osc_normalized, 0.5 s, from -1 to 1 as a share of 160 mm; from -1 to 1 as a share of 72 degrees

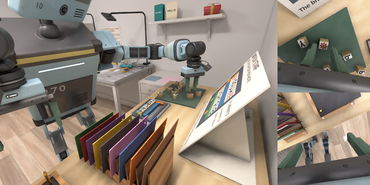R 406 -158 161, -1 0 -100, 0 -100 0, 110. L 457 528 64, -1 -1 -100, -49 -87 1, 35. Base. Camera 785 -124 366, -70 59 -41, 67 74 -7

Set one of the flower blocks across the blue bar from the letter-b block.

[0.000, 0.000, 0.000, 0.000, 0.000, 0.000, -1.00, -0.002, 0.004, -0.059, 0.004, 0.004, 0.014, 0.36, 0.000, 0.000, 0.000]
